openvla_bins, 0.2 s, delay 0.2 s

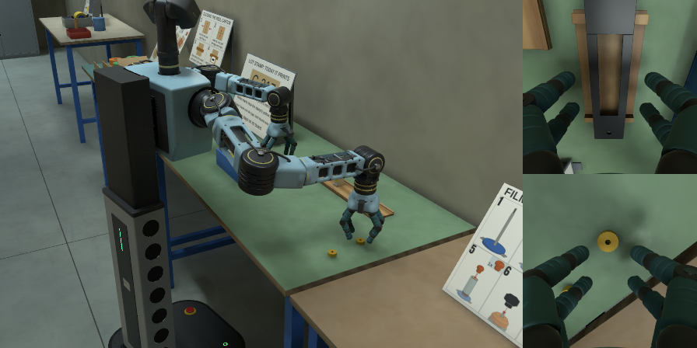R 276 165 1483, 0 90 43, 94 14 -31, 40, tips 19 -28 131, 19 28 131, -19 28 131, -19 -28 131. L 63 -68 1957, 0 91 42, -88 20 -42, 67, tips 19 42 131, 19 -42 131, -19 -42 131, -19 42 131. Base. Camera 826, 0 -91 -42

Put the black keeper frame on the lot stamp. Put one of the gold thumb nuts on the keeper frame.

128 133 131 128 128 128 90 128 128 128 128 128 128 128 128 128 128 128 128 128 134 131 128 128 128 154 128 128 128 128 128 128 128 128 128 128 128 128 128 128 128
